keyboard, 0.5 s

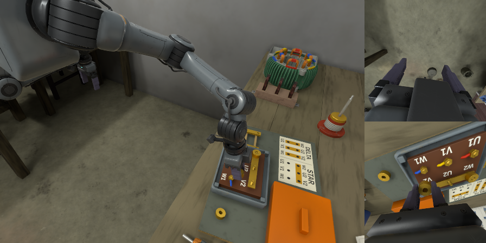R 226 630 458, 29 95 -4, 43 -10 90, 31. L -468 652 1025, 0 100 0, 78 0 -62, 94. Base. Camera 1665, 3 66 75, 100 -4 0

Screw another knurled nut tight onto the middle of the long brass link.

R> d71 f1 w47 k17 q58 j1 x5
